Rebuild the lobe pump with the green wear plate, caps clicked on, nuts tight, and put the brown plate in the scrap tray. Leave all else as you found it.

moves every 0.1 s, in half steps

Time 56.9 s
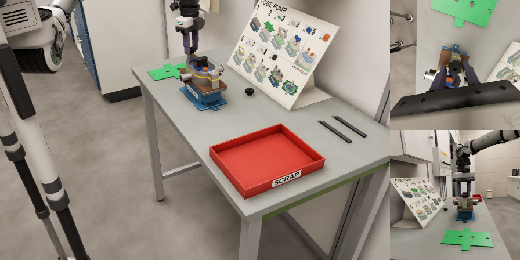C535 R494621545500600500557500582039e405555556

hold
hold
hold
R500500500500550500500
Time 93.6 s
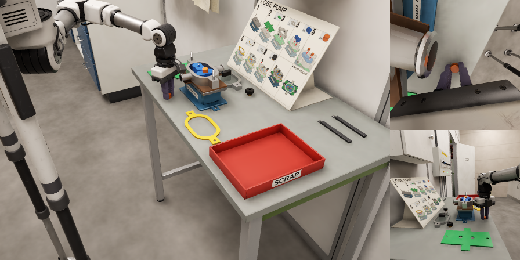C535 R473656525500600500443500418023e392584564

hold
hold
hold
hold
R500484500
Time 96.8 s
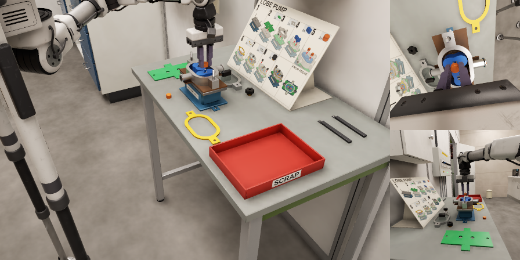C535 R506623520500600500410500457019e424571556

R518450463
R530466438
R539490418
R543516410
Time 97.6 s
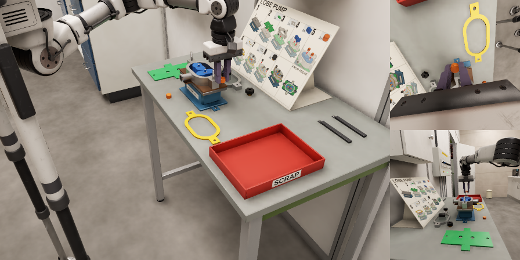C535 R519625494500600500410500457019e445572543

R504604492
R500600500
R498592502
R500570500
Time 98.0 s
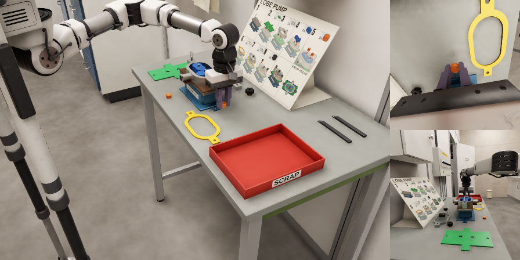C535 R520649492500600500410500457019e447582544

R500548500
R500530500
R500522500
R500512500
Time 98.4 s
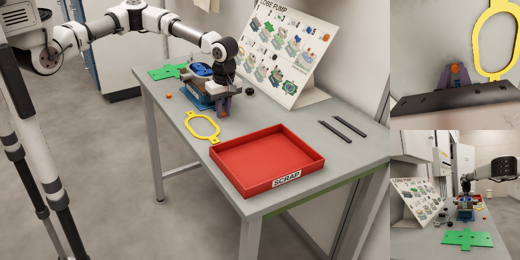C535 R520657491500600500410500457019e448586544

hold
hold
R500506502500500500517
hold
hold
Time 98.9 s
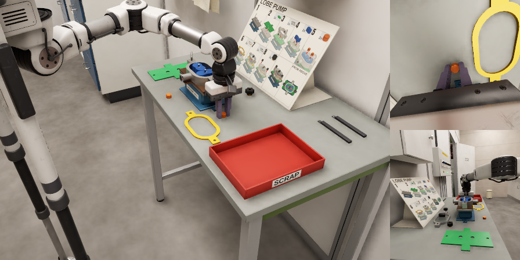C535 R520657492501600500410500457027e447586544

R498506500
hold
hold
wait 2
R496490498
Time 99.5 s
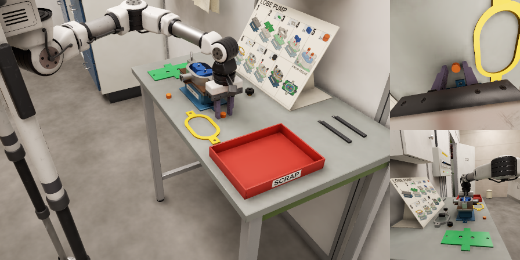C535 R521657492500600500410500457036e448586544

R496470498
R498436500
R498414502500500500503e494466502
R493402512e486456505
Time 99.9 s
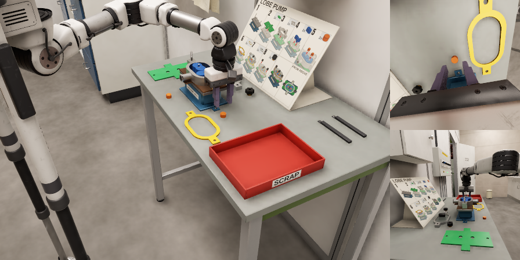C535 R520643492501600500410500457038e446580544

R488402525e477456511
R477412547e463458520
R468428564
R461450578
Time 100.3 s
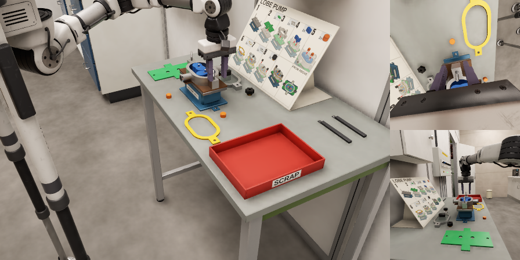C535 R516626501501600500410501457039e438572548

R459466588500500502500
R456478594
R454486593
R459496584
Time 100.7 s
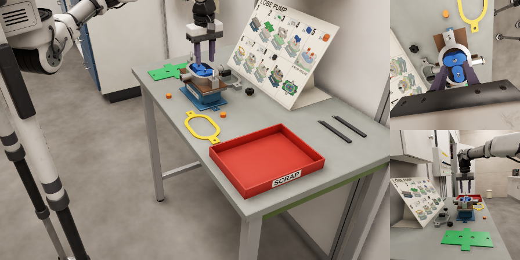C535 R506621520500600500410500457039e423570556

R466506570
R477526547
R489542523
R498544508
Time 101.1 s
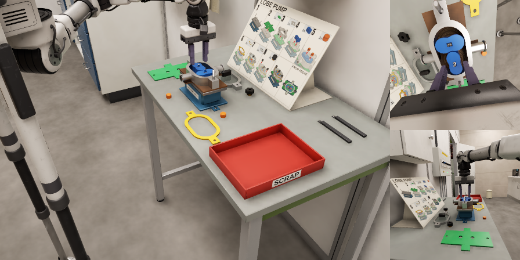C535 R501627531500600500410500457039e415573559

R500536502
R500528502
R500524500
R500516500
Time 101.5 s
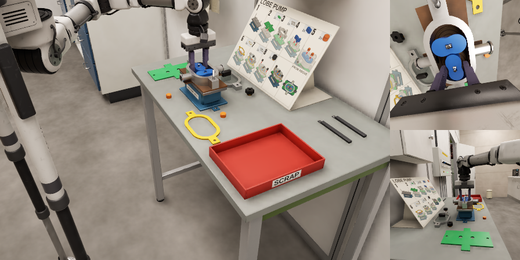C535 R501633531500600500410500457039e415576560

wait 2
R500498500500500500461
hold
R500500500
hold
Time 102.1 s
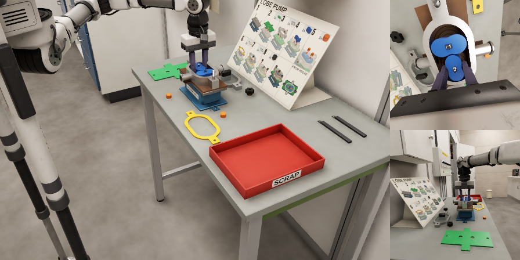C535 R501633531500600500410500457033e415576560

hold
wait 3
R500488500
R500474500
R500464500
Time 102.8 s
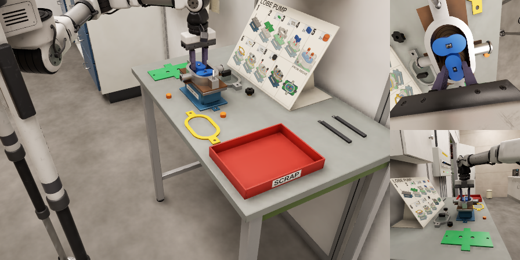C535 R501630532500600500410500457033e415575560

R500462498
R500460498
R500460500
R496458502
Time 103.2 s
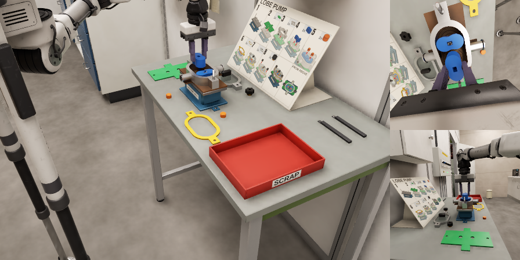C535 R501623531500600500410500457033e415571559

R488458505
R469476514
R449498523
R430520534
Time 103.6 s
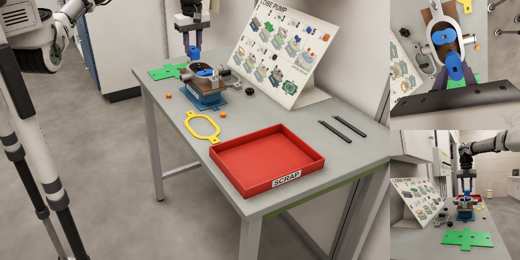C535 R494617534500600500410500457033e409568560

R417534539
R413546539
R420556535
R436574530
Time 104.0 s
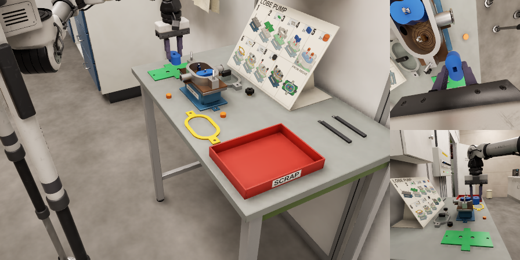C535 R479624541500600500410500457033e389574563

R451586523
R471592512e466552504
R486588505e486550503
R496568502e498538502
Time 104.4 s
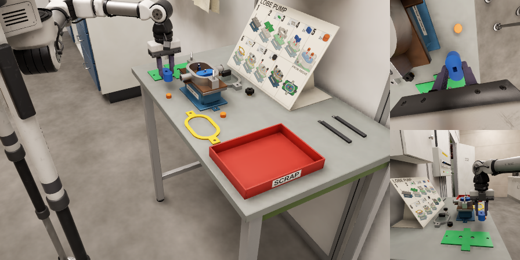C535 R470645545500600500410500457033e382585564

R498544502
R500530502
R500522500
R500512500
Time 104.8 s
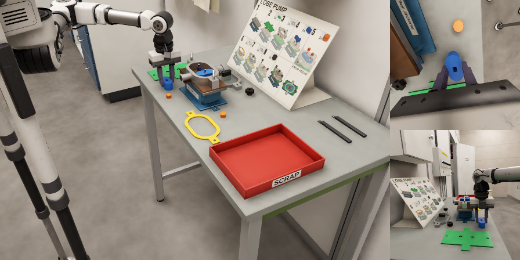C535 R470652546500600500410500457033e382588564

hold
hold
R500504500
R500502500500500500513
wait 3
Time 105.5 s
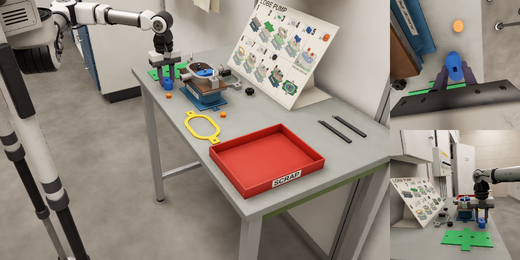C535 R470652546500600500410500457033e381588564

hold
hold
hold
hold
R500480500
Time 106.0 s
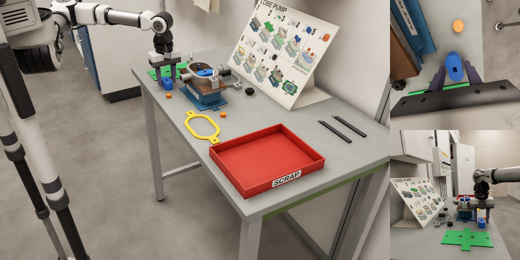C535 R470653546500600500410500457046e381588564

R502458498500498500493
R506428494500492500500
R517410487500480500500
R540412472500454500500
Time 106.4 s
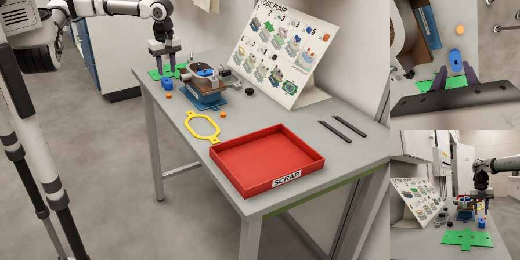C535 R471639544500600500413500450039e383581564

R561428458500426500500
R577448447500406502500
R586460441500394500500
R590466437500388500500
